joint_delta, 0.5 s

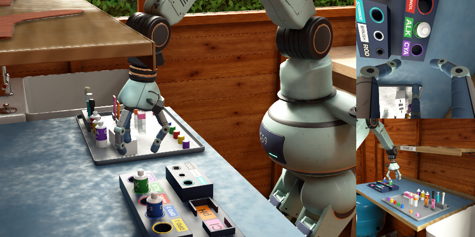R joints -24 31 94 -10 42 50, 513 209 107, 14 -1 -99, 93 -33 14, 69, tips 0 -43 147, 37 21 146, -37 21 146. Torso joints 286. Base. Camera 718 1226 512, -27 -91 -32, -96 29 -1

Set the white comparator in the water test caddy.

R569476547532485807501t500500500i500500500m500500500 B500500500
